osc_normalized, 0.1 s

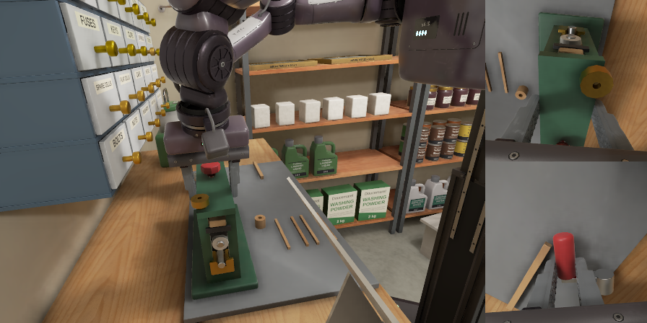R 593 -217 59, -4 -4 -100, 80 59 -6, 20. L 595 106 166, 0 -25 -97, 100 0 0, 55. Base. Camera 596 495 371, -12 -92 -38, -99 16 -7

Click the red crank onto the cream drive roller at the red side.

[-0.008, 0.009, -0.001, 0.004, -0.002, 0.111, 1.00, 0.000, 0.000, 0.000, 0.000, 0.000, 0.000, 0.18, 0.000, 0.000, 0.000]
